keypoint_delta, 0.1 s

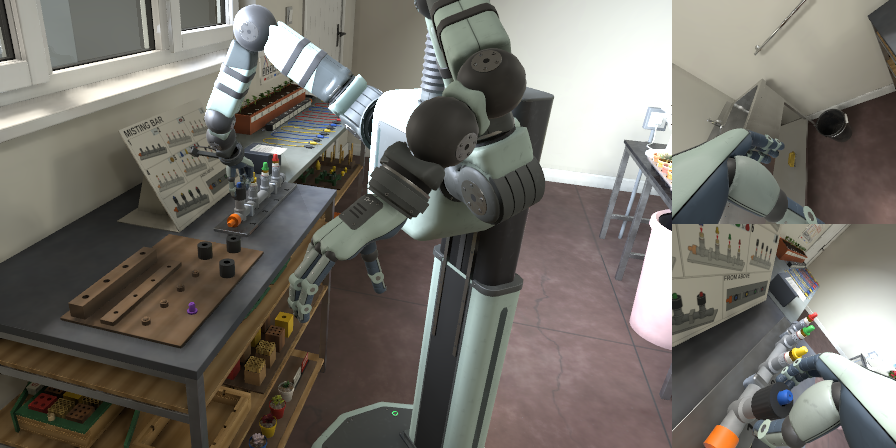R -236 551 1350, 1 100 0, 34 0 94, 45, tips 13 10 105, 20 67 105, 6 68 105, -9 34 55. L 19 317 491, 0 100 0, 91 0 42, 81, tips 13 10 103, 18 -89 104, 3 -89 105, -11 -90 102. Base. Camera 662, 2 43 90, 100 -5 0

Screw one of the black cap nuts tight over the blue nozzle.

R499500500532499492468500507t500500500i500500500r500500500 L500500500500500500500500500 B500500500
